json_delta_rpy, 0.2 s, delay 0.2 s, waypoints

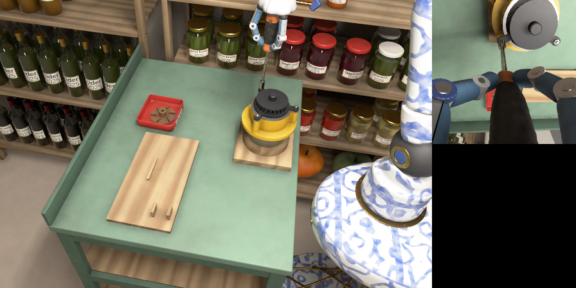R 393 -299 320, 5 5 -100, 48 87 6, 18, tips 0 -14 145, 17 9 145, -16 9 145. Base. Camera 386 595 879, 10 -67 -73, -98 -18 3

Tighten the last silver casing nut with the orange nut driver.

{"arm": {"position": {"x": -1.6, "y": 2.3, "z": -1.2}, "rotation": {"roll": 0.4, "pitch": -0.2, "yaw": -56.8}, "grip": 0.03, "thumb": {"thumb_x": 0.0, "thumb_y": 6.3, "thumb_z": -2.8}, "index": {"index_x": -26.9, "index_y": -5.2, "index_z": -14.8}, "middle": {"middle_x": 26.9, "middle_y": -6.3, "middle_z": -14.9}}, "base": {"forward": -0.2, "left": 0.1, "turn_left": 0.0}}
